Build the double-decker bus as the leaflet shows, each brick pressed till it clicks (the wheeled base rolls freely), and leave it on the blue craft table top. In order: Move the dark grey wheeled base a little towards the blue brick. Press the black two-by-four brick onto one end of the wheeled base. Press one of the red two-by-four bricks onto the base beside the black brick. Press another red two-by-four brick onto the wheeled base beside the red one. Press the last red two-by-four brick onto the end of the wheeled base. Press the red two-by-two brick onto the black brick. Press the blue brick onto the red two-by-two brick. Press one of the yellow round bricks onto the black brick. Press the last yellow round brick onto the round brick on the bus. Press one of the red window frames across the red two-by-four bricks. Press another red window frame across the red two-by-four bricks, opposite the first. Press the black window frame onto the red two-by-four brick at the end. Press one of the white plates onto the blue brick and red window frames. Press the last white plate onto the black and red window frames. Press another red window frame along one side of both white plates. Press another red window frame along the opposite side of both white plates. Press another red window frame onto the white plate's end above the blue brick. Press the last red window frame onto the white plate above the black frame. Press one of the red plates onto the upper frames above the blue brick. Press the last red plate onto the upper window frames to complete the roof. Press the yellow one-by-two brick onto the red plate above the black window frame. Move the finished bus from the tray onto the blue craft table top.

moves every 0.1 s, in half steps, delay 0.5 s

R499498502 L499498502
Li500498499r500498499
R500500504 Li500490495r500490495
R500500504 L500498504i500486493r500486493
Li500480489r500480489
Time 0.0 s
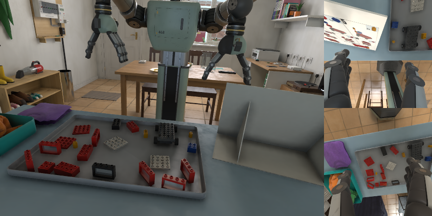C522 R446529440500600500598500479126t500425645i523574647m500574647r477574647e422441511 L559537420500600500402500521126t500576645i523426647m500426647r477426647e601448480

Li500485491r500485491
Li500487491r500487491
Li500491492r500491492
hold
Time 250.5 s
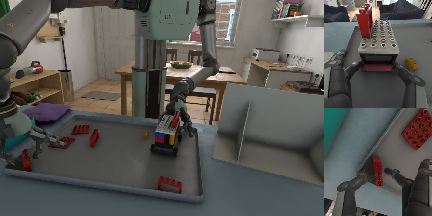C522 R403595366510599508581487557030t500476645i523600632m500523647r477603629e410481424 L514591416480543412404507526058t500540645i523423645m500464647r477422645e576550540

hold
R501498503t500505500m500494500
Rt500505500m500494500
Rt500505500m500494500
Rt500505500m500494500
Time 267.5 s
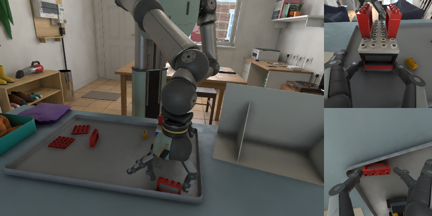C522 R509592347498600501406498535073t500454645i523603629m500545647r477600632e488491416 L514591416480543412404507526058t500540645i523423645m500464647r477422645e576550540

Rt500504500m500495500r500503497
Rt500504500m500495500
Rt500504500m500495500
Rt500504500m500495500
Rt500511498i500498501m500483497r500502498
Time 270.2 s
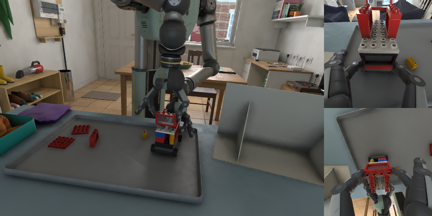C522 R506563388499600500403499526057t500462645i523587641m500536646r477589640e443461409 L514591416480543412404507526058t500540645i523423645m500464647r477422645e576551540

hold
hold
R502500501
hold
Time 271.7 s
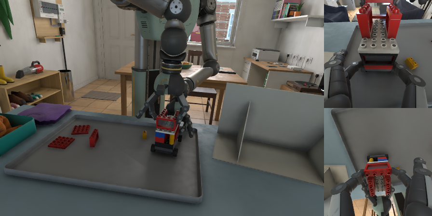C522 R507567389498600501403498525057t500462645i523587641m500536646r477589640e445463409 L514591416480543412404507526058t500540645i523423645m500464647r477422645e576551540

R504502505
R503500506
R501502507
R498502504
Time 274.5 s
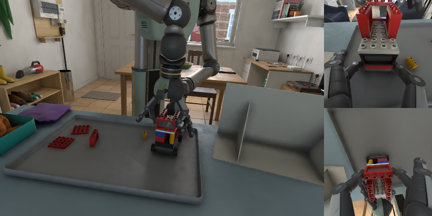C522 R507570389498600501403498525056t500462644i523587641m500536646r477589640e445465409 L514591416480543412404507526058t500540645i523423645m500464647r477422645e576551540

Rt500499500m500500501
Rm500501500
Rt500499500
hold
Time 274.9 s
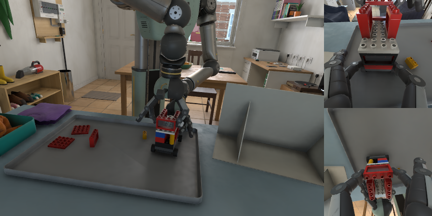C522 R507570389498600501403498525056t500462644i523587641m500536646r477589640e446465409 L514591416480543412404507526058t500540645i523423645m500464647r477422645e576551540

Rt500497500m500501500
Rt500493500i500505497m500505500r500505497
Rt500491500i500508494m500507500r500506496
Rt500494500i500508494m500505499r500506496
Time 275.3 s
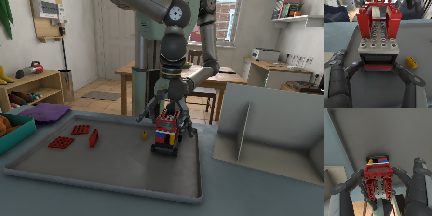C522 R507570389498600501403498525063t500459645i523587641m500540647r477589640e446465409 L514591416480543412404507526058t500540645i523423645m500464647r477422645e576551540

Rt500498500i500508494r500506495
Ri500509493r500505496
Ri500507494r500507494
R499486502r500506495
R498472504i500502498
R498464504i500503497m500500501
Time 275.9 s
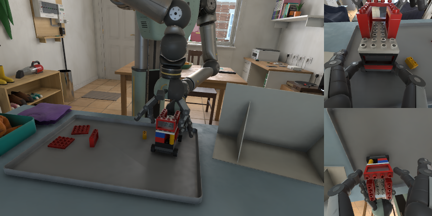C522 R507570389498600501403498525075t500453645i523595635m500545646r477594636e446465409 L514591416480543412404507526058t500540645i523423645m500464647r477422645e576551540

R498464504r500501499
R497468505498502499500
R497474505i500504496m500499500
hold
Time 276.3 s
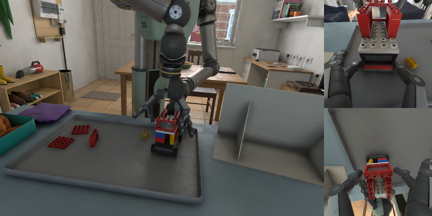C522 R507567389498600501403498525075t500453645i523600632m500546646r477602630e445464409 L514591416480543412404507526058t500540645i523423645m500464647r477422645e576551540

R501494503
Rt500502500i500503497m500499500
Rt500505500m500495500
Rt500509500m500492500
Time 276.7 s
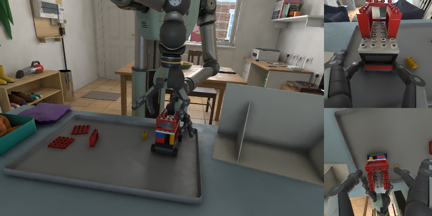C522 R506561389499600500403499526075t500453645i523600632m500546647r477602629e442461410 L514591416480543412404507526058t500540645i523423645m500464647r477422645e576551540

Rt500511500i500503497m500489500
Rt500512500m500488500
Rt500512500m500488500
Rt500511500m500488500
Rt500502500m500498499
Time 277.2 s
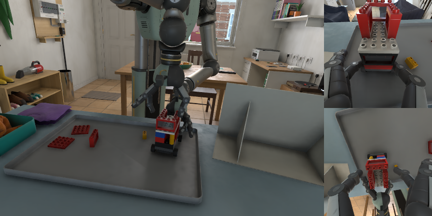C522 R506560389499600500403499526067t500457645i523600632m500541647r477602629e442461410 L514591416480543412404507526058t500540645i523423645m500464647r477422645e576551540

Rt500509498i500502498m500487496r500498502
Rt500501500i500504497m500498500r500500499
Rt500504500m500497501
Rm500502502
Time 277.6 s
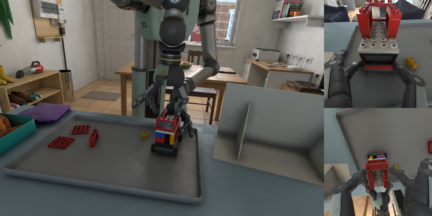C522 R506561389499600500403499526044t500468645i523599632m500530647r477602629e442461410 L514591416480543412404507526058t500540645i523423645m500464647r477422645e576551540

Rt500512497i500500499m500483494r500500499
Rt500500501i500501499m500499500r500503497
Rt500501500m500499500r500504496
Rt500498502m500508503r500507494
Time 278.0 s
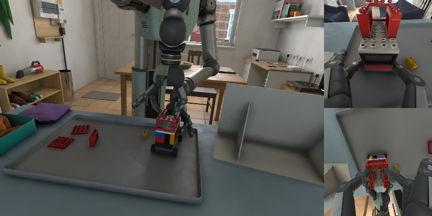C522 R506561389499600500403499526030t500474644i523600632m500521645r477601630e442461410 L514591416480543412404507526058t500540645i523423645m500464647r477422645e576551540

Rt500499501
R501504503r500504496
R501508503
R501508503
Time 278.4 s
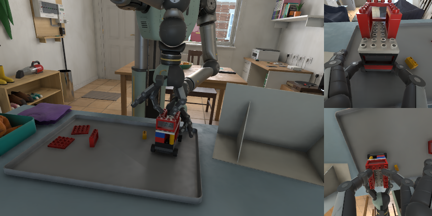C522 R506561389499600500403499526019t500478644i523602630m500515644r477597634e442461410 L514591416480543412404507526058t500540645i523423645m500464647r477422645e576551540

R501508503
R501510503
R501514503
R499518502
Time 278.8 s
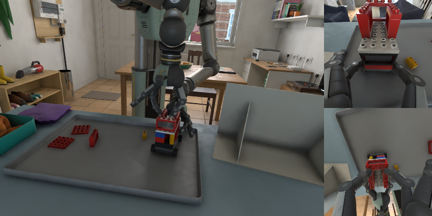C522 R506561389499600500403499526027t500477645i523603629m500521647r477602629e442461409 L514591416480543412404507526058t500540645i523423645m500464647r477422645e576551540

R499522502
R499524502
R496526503501500503500
Rt500501500i500499501m500496499r500499501
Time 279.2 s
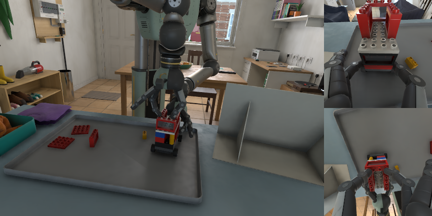C522 R506563389499600500403499526027t500477645i523603629m500522646r477602629e443462409 L514591416480543412404507526058t500540645i523423645m500464647r477422645e576551540

Rt500505499i500495504m500488497r500497503
R495516502t500510497i500494505m500480494r500495504
R491506504t500512496i500494505m500478492r500494505
R491496504t500508498i500494505m500487495r500494505
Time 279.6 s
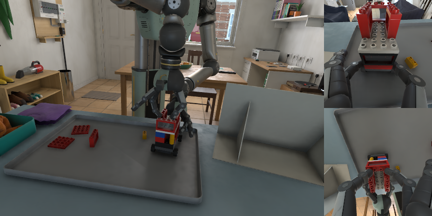C522 R507564389500600500403500526027t500479644i523603629m500523646r477602629e443463409 L514591416480543412404507526058t500540645i523423645m500464647r477422645e576550540

R496484503t500490504i500505496m500514506r500504496
R498480504t500488504r500506495e504484500
Rt500489504
hold
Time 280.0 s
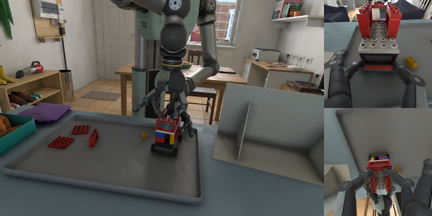C522 R507564389500600500403500526009t500484642i523598633m500511642r477599632e443463409 L514591416480543412404507526058t500540645i523423645m500464647r477422645e576551540

hold
Rt500499500
L501498503500500500500
hold
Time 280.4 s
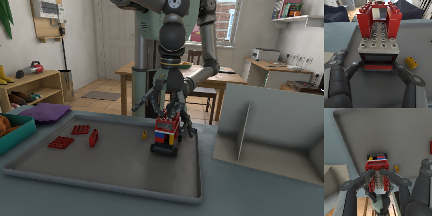C522 R506562389498600500403498526019t500480644i523601631m500517646r477601630e443461409 L514591416480543412404507526058t500540645i523423645m500464647r477422645e576550540

hold
hold
hold
R501494503
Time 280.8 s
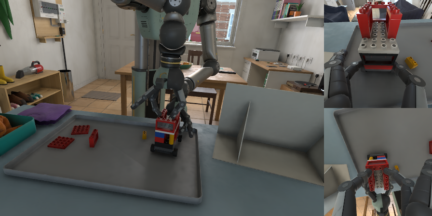C522 R506562389498600500403498526026t500477645i523602629m500521647r477603629e443461409 L514591416479543412404507526058t500540645i523423645m500464647r477422645e576550540

R502492501
R504488502
R503486504
hold
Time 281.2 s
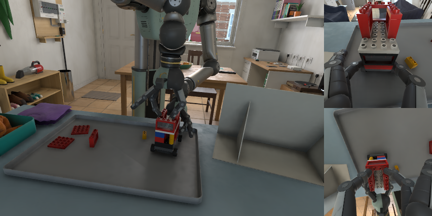C522 R506562389498600500403498526026t500477645i523602629m500521647r477603629e443461409 L514591416479543412404507526058t500540645i523423645m500464647r477422645e576550540

hold
R499498502
hold
R498496504500502500500t500499500m500502500
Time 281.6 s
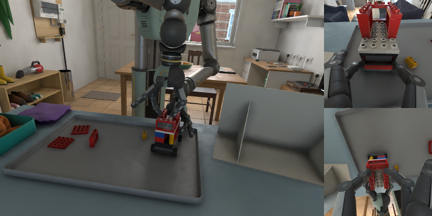C522 R506560389498600500403498526026t500477645i523602629m500521647r477603629e443460409 L514591416479543412404507526058t500540645i523423645m500464647r477422645e576550540

R488490505500514500500t500495500m500505500
R473484508500526500500t500492500m500509500e477490506
R453492512500532500500t500489500m500511500e460482511
R438504515500534500500t500488500m500512500
R433514516500536500500t500488500m500512500
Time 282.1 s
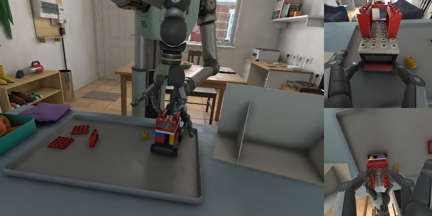C522 R506560389498600501404498526027t500477645i523602629m500521647r477603629e443460409 L514591416479543412404507526058t500540645i523423645m500464647r477422645e576550540

R433518516500536500500t500487500m500512500
R434522517500534500500t500489500m500510500
R433524516499534502500t500493500
R433526516499534502500
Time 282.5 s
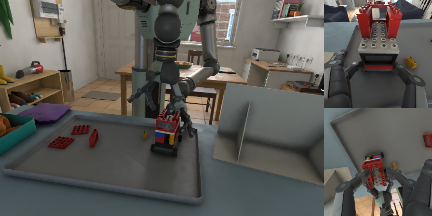C522 R499559391498600501410498544044t500469645i523602629m500530647r477603629e434458412 L514591416479543412404507526058t500540645i523423645m500464647r477422645e576550540

R435526516500534500500
R435526516500534500500
R435526516500534500500
R435526516500534500500
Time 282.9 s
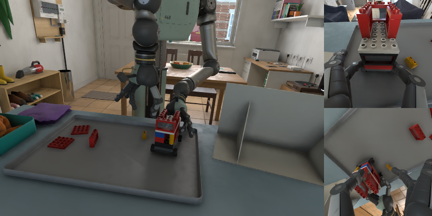C522 R484563394499600501425498566070t500456645i523602629m500543647r477603629e421462417 L514591416479543412404507526058t500540645i523423645m500464647r477422645e576550540

R435528516500534500500
R435528516500534500500
R437528517500534500500
R438528515499534502500
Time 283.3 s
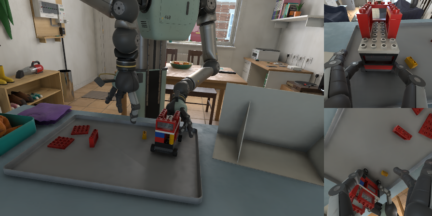C522 R470569396499600501444498583073t500454645i523602629m500545647r477603629e409466424 L514591416479543412404507526058t500540645i523423645m500464647r477422645e576550540

R441528514499534502500
R453524512500530500500
R466520509500524500500
R483512507500514500500
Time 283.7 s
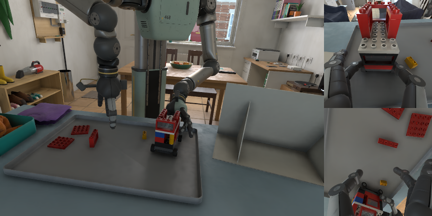C522 R454577400500600502471498596073t500454645i523602629m500545647r477603629e399469432 L514591416479543412404507526058t500540645i523423645m500464647r477422645e577550540

hold
R499498502
hold
hold
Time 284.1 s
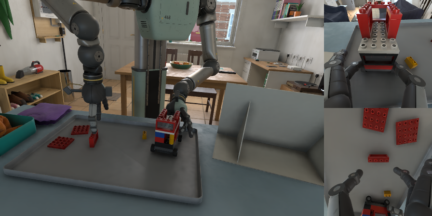C522 R443582402500600502493498600073t500454645i523602629m500545647r477603629e393471437 L514591416479543412404507526058t500540645i523423645m500464647r477422645e577550540

hold
R501508503
R501520503
R498528504
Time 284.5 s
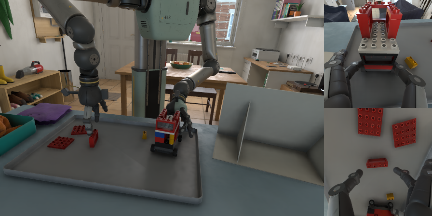C522 R442583402500600502495498600073t500454645i523602629m500545647r477603629e393471438 L514591416479543412404507526058t500540645i523423645m500464647r477422645e577550540

R498528504
R498524504
R501518503
R502512501
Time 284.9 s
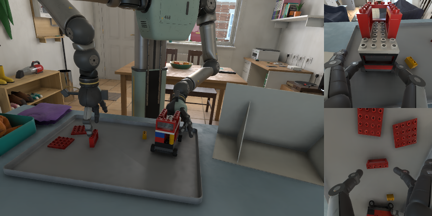C522 R442585402500600502495498600073t500454645i523602629m500545647r477603629e394471437 L514591416479543412404507526058t500540645i523423645m500464647r477422645e577550540

R501506503
hold
R501498503
Rt500502500m500499500
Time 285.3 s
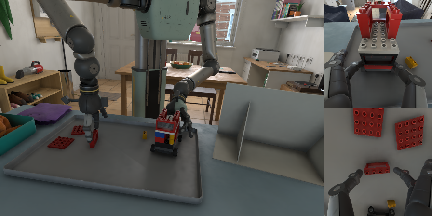C522 R442591402500600502495498600073t500454645i523602629m500545647r477603629e396472435 L514591416479543412404507526058t500540645i523423645m500464647r477422645e577550540

Rt500505500m500496500
hold
Rt500505500m500496500
Rt500505500m500495500
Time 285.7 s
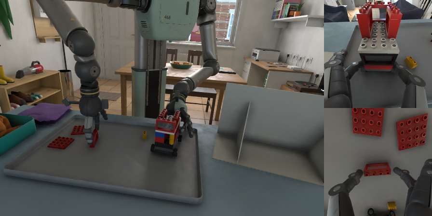C522 R442592402500600502495498600073t500454645i523602629m500545647r477603629e396472435 L514591416479543412404507526058t500540645i523423645m500464647r477422645e577550540

Rt500505500m500495500
Rt500505500m500495500
Rt500505499m500491498r500499501
Rt500517496i500497502m500473493r500495504
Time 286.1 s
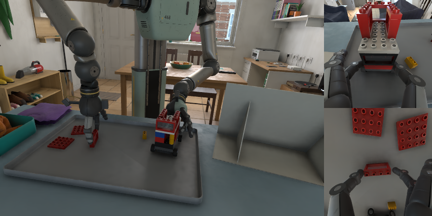C522 R442592402500600502495498600066t500458645i523602629m500542647r477603629e396472435 L514591416479543412404507526058t500540645i523423645m500464647r477422645e577550540

Rt500529492i500494505m500456484r500494505
R501496503t500533490i500494505m500453481r500494505
R505488503t500534489i500494505m500452480r500494505
R513478505498498499500i500494505r500494505
R528466508498490499500i500493505r500493505
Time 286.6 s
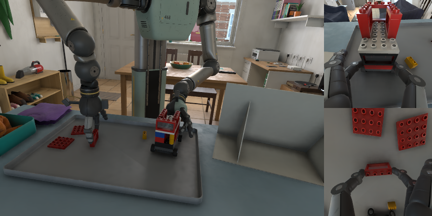C522 R442592402500600502495498600059t500461645i523602630m500538646r477601630e396472435 L514591416479543412404507526058t500540645i523423645m500464647r477422645e577550540

R541454513500482500500i500493505r500493504
R556446514502472501500i500496503r500493504
R569442516500466500500i500496502r500493504
R575442517500464500500i500499501r500493504
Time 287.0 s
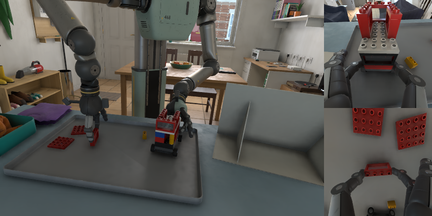C522 R443590402500600502494498600057t500463644i523595636m500537646r477594636e396472435 L514591416479543412404507526058t500540645i523423645m500464647r477422645e577550540

R575444517499464502500
R578446519499464502500i500498501r500495502
R578448519502464501500i500499500
R579448517502464501500
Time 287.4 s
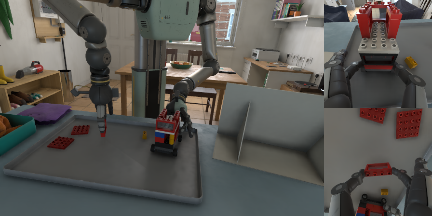C522 R455579405500600502475498597057t500463644i523588640m500537646r477586641e398470432 L514591416479543412404507526058t500540645i523423645m500464647r477422645e576550540

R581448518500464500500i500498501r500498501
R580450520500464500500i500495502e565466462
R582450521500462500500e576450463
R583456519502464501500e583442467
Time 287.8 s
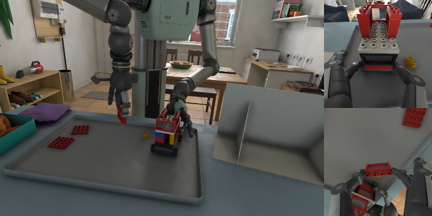C522 R471568408499600501450498587057t500463644i523586642m500537646r477579644e407468424 L514591416479543412404507526058t500540645i523423645m500464647r477422645e576550540

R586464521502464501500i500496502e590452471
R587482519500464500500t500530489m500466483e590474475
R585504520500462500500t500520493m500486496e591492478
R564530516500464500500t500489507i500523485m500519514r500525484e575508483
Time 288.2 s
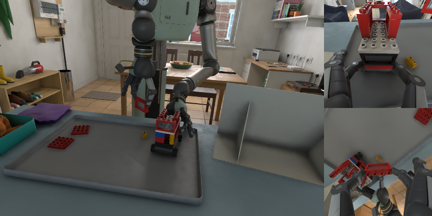C522 R489557411498600501428498570057t500463644i523582643m500537646r477578645e422460416 L514591416479543412404507526058t500540645i523423645m500464647r477422645e576550540

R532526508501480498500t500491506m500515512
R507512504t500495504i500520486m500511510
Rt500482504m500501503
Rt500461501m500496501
